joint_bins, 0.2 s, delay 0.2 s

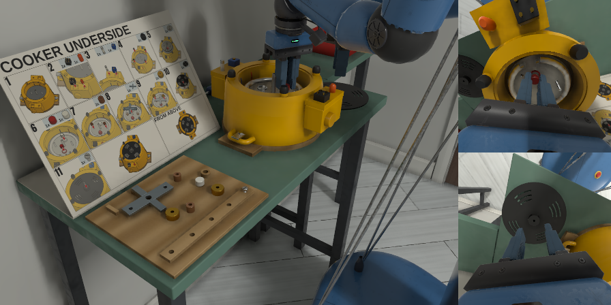R joints 18 -17 109 0 -92 -37, 320 -292 75, 0 0 -100, -34 94 0, 42. L joints -41 8 90 0 -98 0, 388 -49 112, 0 0 -100, 65 76 0, 16. Torso joints 785. Base. Camera 88 840 520, 38 -75 -54, -89 -45 0

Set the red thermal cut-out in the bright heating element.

128 128 128 128 128 128 113 128 128 128 128 128 128 0 128 128 128 128
